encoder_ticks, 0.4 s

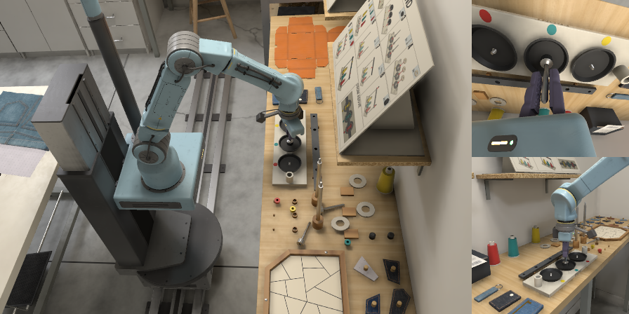R joints -1 22 6 106 -19 62 -31, 524 45 73, 0 0 -100, -38 92 0, 14. Torso joints 405. Base. Camera 535 -960 1169, -13 63 -77, 99 8 -10
2034,2295,2111,3250,1830,2752,1691,14,405,0,0,2048

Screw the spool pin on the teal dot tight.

2134,2296,2234,3258,1771,2753,1170,14,405,0,0,2048
